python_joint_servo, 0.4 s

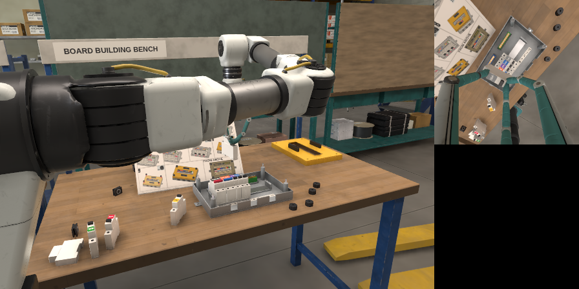R joints 88 80 -71 77 -94 105 -10, 472 -572 214, 0 0 -100, -100 -10 0, 28, tips 0 -51 201, 6 1 199, -4 1 199. Torso joints 379. Base. Camera -373 -204 497, 89 -33 -30, -35 -93 -3
arm.servo_j([1.536, 1.396, -1.247, 1.339, -1.647, 1.829, -0.166])
arm.gripper.move(0.028)
arm.move_thumb(0.000, -0.051, 0.201)
arm.move_index(0.006, 0.001, 0.199)
arm.move_middle(-0.004, 0.001, 0.199)
torso.move(0.379)
base.move(0.000, 0.000, 0.000)

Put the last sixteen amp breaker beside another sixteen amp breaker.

arm.servo_j([1.419, 1.460, -1.280, 1.234, -1.637, 1.666, -0.244])
arm.gripper.move(0.032)
arm.move_thumb(0.000, -0.018, 0.197)
arm.move_index(-0.011, -0.023, 0.186)
arm.move_middle(0.012, -0.022, 0.186)
